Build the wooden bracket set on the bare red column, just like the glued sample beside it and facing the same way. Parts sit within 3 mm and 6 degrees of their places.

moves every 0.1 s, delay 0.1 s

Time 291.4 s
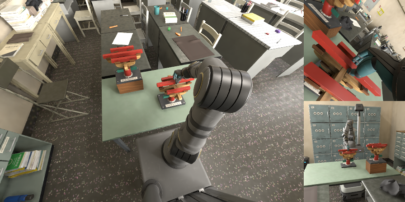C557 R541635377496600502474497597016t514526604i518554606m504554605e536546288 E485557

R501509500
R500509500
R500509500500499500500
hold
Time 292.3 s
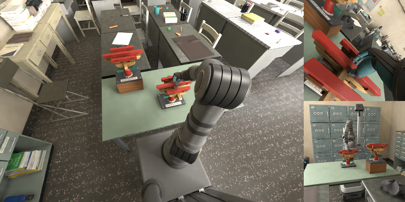C557 R541640377496600502473497596016t514526604i518554606m504554605e538547290 E485557

hold
Rt498493500i500507500m500507500
Rt497484499i500513499m500513499
Rt497484498
Rt498487499i500509500m500509500
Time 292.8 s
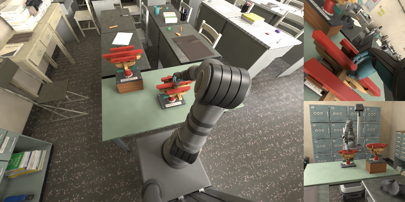C557 R541640377496600502473497596033t512517604i518562605m504562604e538547290 E485557

Rt499499501i500501501m500502501
Rt500504502i500498501m500498501
Ri500497500
Rt500504500
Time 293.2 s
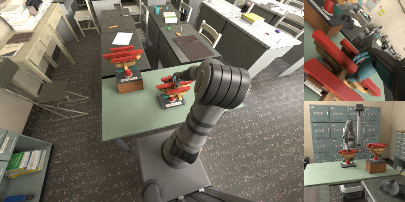C557 R541640377496600502473497596040t511513604i518566606m504566605e538547290 E485557

hold
hold
R500492500t502495500i500504500m500504500
R502483501t502494500
R509473504
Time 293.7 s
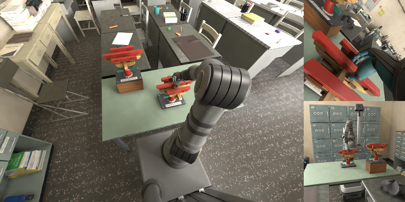C557 R541640377496600502473497596038t511515604i518565605m504565605e538547290 E485557

R518468509500502500500
R530464514499506500500
R539463518499510499500
R545463521499514499500
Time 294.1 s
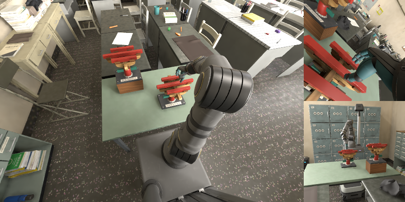C557 R547628380496600502477497597046t513510604i518568605m504568605e537547288 E485557

R548466522499516499500
R550468523499516499500
R552470523499516499500
R553473523499516499500
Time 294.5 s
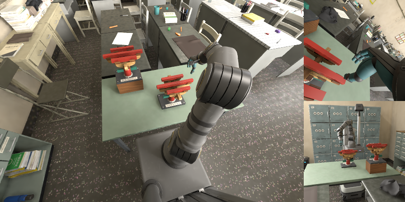C557 R563616387498600501494499600046t513510604i518568605m504568605e539548291 E485557

R554477523499516499500
R552482522499516499500
R548487521499514498500
R538495517500511499500
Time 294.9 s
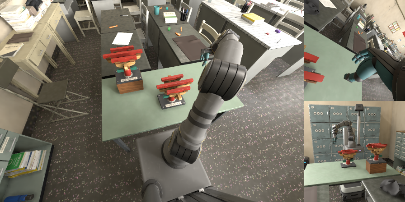C557 R581609395498600500513500599046t513510604i518568605m504568605e543552299 E485557

R528500513500508499500
R516503507500505499500
hold
R502500501
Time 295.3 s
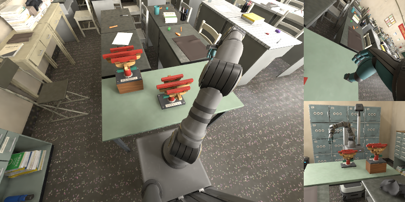C557 R590609399499600499522501598046t513510604i518568605m504568605e547556306 E485557

R500500501
hold
hold
hold
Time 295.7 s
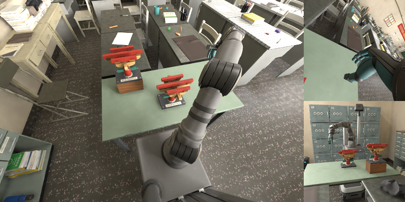C557 R591609399500600499522501598046t513510604i518568605m504568605e547556306 E485557

hold
hold
hold
hold
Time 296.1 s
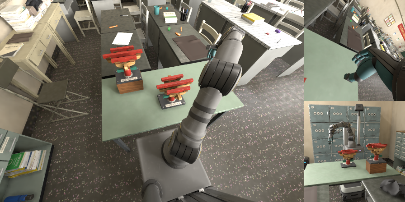C557 R591609399500600500522501598046t513510604i518568605m504568605e547556306 E485557

done
